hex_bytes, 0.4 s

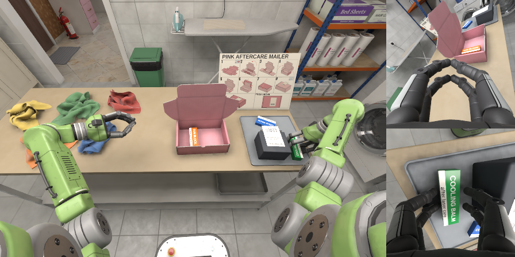R 481 658 409, -24 97 3, -96 -24 14, 50, tips 18 -33 147, 18 33 147, -18 33 146, -18 -33 146. L -243 485 412, 78 35 53, 29 54 -79, 0, tips 18 6 146, 18 -7 146, -18 -6 146, -18 7 146. Base. Head -3 52. Camera 1506, 0 78 62, 100 0 0

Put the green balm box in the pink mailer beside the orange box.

800800800800800800FFF80693979F80065175F80064776C8009A876C800800800800800800FFF800800800800800800800800800800800800800800800800800
